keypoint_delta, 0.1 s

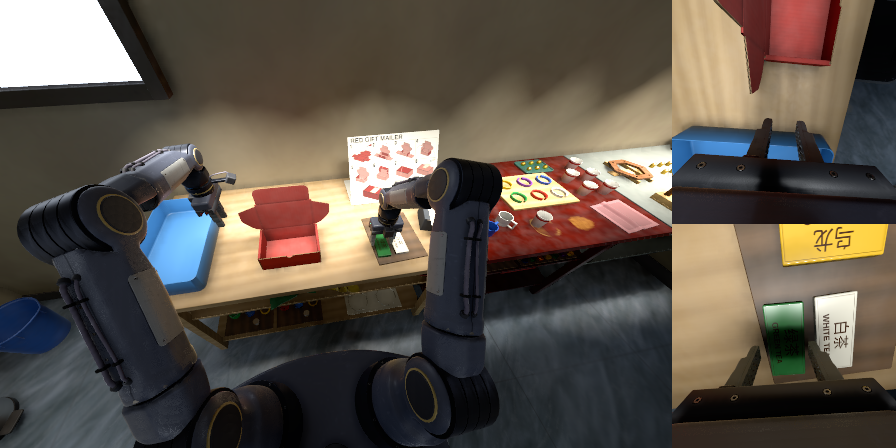R 177 697 522, 0 100 0, 99 0 13, 62. L -372 539 493, 5 100 0, 16 0 -99, 30. Base. Head -9 49. Camera 742, 0 75 66, 100 0 0

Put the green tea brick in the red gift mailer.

R501520498500500501500500499 L500500500 B500500500
